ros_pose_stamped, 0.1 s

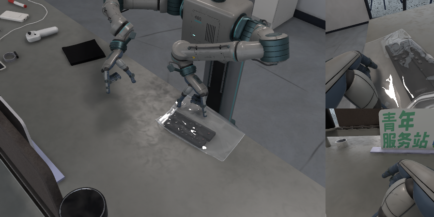R 600 -43 103, 14 66 -74, 98 -22 -1, 61, tips 15 -7 122, 15 101 119, 7 36 87, -9 32 79, -18 32 70. L 450 186 15, 40 8 -91, 15 -99 -2, 63, tips 16 8 122, 16 -103 119, 6 -36 87, -8 -31 78, -18 -32 71. Camera 1231 681 908, -55 -46 -70, -65 76 2
right_pose: {position: {x: 0.6003, y: -0.0433, z: 0.1034}, orientation: {x: -0.730, y: -0.582, z: -0.277, w: 0.229}}
right_gripper: {position: 0.0610}
right_thumb: {thumb_x: 0.0147, thumb_y: -0.0074, thumb_z: 0.1220}
right_index: {index_x: 0.0151, index_y: 0.1015, index_z: 0.1191}
right_middle: {middle_x: 0.0066, middle_y: 0.0357, middle_z: 0.0867}
right_ring: {ring_x: -0.0088, ring_y: 0.0319, ring_z: 0.0786}
right_little: {little_x: -0.0179, little_y: 0.0322, little_z: 0.0700}
left_pose: {position: {x: 0.4504, y: 0.1859, z: 0.0154}, orientation: {x: -0.975, y: -0.073, z: -0.208, w: 0.026}}
left_gripper: {position: 0.0629}
left_thumb: {thumb_x: 0.0156, thumb_y: 0.0083, thumb_z: 0.1217}
left_index: {index_x: 0.0157, index_y: -0.1032, index_z: 0.1186}
left_middle: {middle_x: 0.0063, middle_y: -0.0360, middle_z: 0.0872}
left_ring: {ring_x: -0.0083, ring_y: -0.0311, ring_z: 0.0778}
left_little: {little_x: -0.0184, little_y: -0.0320, little_z: 0.0706}

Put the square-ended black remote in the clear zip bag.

right_pose: {position: {x: 0.6008, y: -0.0433, z: 0.1031}, orientation: {x: -0.730, y: -0.582, z: -0.277, w: 0.229}}
right_gripper: {position: 0.0464}
right_thumb: {thumb_x: 0.0147, thumb_y: 0.0036, thumb_z: 0.1220}
right_index: {index_x: 0.0151, index_y: 0.0932, index_z: 0.1215}
right_middle: {middle_x: 0.0066, middle_y: 0.0358, middle_z: 0.0860}
right_ring: {ring_x: -0.0088, ring_y: 0.0317, ring_z: 0.0780}
right_little: {little_x: -0.0176, little_y: 0.0327, little_z: 0.0700}
left_pose: {position: {x: 0.4499, y: 0.1902, z: 0.0234}, orientation: {x: -0.976, y: -0.070, z: -0.205, w: 0.034}}
left_gripper: {position: 0.0624}
left_thumb: {thumb_x: 0.0095, thumb_y: 0.0071, thumb_z: 0.1218}
left_index: {index_x: 0.0152, index_y: -0.1026, index_z: 0.1189}
left_middle: {middle_x: 0.0062, middle_y: -0.0362, middle_z: 0.0866}
left_ring: {ring_x: -0.0083, ring_y: -0.0310, ring_z: 0.0773}
left_little: {little_x: -0.0175, little_y: -0.0323, little_z: 0.0708}
